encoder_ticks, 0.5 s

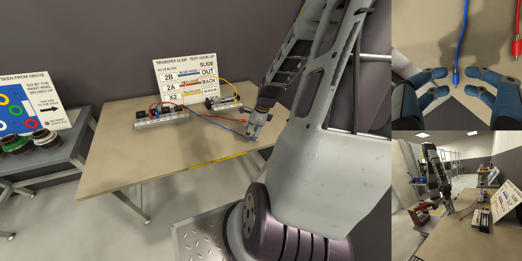R joints 34 26 126 0 28 7, 637 -241 42, 0 0 -100, 76 -65 1, 26, tips 19 -21 130, 18 21 131, -18 21 131, -18 -21 131. Torso joints 420. Base. Head -17 46. Camera 284 166 532, 67 -21 -72, -30 -95 0
2432,2338,3485,2047,2366,2128,26,19,-21,130,18,21,131,-18,21,131,-18,-21,131,420,0,0,2048,1851,2569

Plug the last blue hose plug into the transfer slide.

2421,2406,3491,2046,2292,2166,27,19,-22,130,18,21,131,-18,21,131,-18,-21,131,420,0,0,2048,1850,2569
